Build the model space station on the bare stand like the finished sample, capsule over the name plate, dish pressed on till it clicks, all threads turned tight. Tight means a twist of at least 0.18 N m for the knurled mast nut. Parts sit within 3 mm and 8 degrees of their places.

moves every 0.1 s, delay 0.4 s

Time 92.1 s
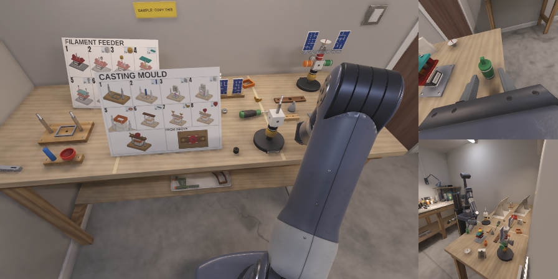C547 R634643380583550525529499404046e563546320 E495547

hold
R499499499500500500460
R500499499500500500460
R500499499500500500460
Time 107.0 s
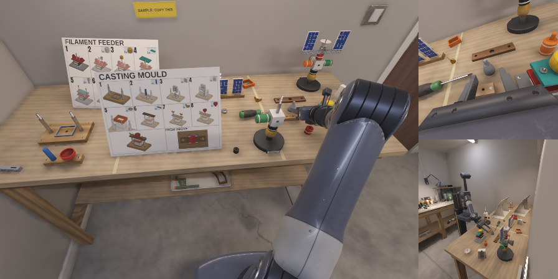C547 R601638428488550586599500514051e574555323 E495547

R496515519500498500500
R496513518
R497510515
R497507512
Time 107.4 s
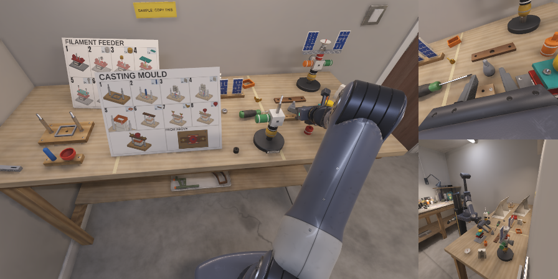C547 R601641431486549586599500516051e575558326 E495547

hold
R500500501
hold
R500500499500500500460
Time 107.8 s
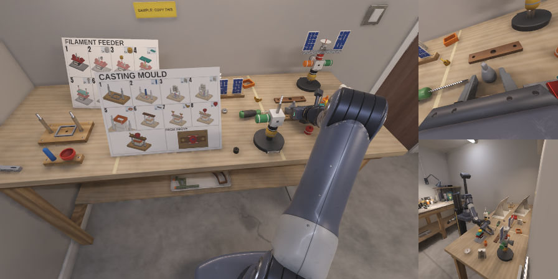C547 R599646439486549586599500516051e575565331 E495547

R499500499500500500460
R499500499500500500460
R498500499500499500464
hold
